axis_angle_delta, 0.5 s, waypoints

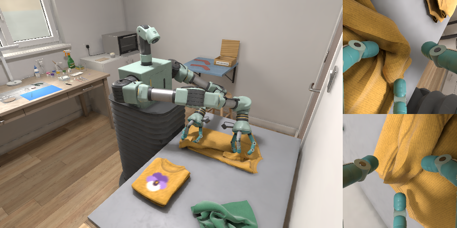R 622 -28 822, 28 -63 -72, 11 77 -63, 59, tips 0 -38 147, 32 19 147, -33 19 147. L 346 -75 819, 0 -82 -57, 1 -57 82, 59, tips 0 38 147, 33 -19 147, -33 -19 146. Base. Camera 789 -846 1483, -50 71 -50, 82 57 -2

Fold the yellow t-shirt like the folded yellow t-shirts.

right position: -0.5 0.6 2.9; rotation: 0.97 0.24 0.07 8.5; gripper: 7.0; thumb: 0.0 -0.5 0.0; index: 0.4 0.3 0.0; middle: -0.4 0.3 0.0
left position: 0.1 2.2 2.1; rotation: 1.00 -0.04 0.00 7.9; gripper: 7.0; thumb: 0.0 0.5 0.0; index: 0.4 -0.3 0.0; middle: -0.4 -0.3 0.0
base: 0.0 0.0 0.0
